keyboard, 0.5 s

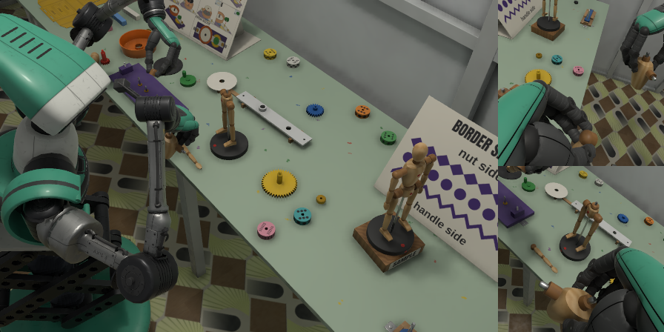R -191 834 845, -28 96 7, 53 9 84, 29, tips 15 23 124, 22 67 126, 4 68 125, -12 61 122, -28 63 109. L -247 803 1071, -37 70 -62, -92 -16 37, 9, tips 14 -34 124, 22 -61 126, 4 -55 125, -13 -51 121, -28 -53 109. Base. Camera 1126, 0 74 67, 100 0 0

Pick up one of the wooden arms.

R> x15 L> x9 B -16 71 3.6
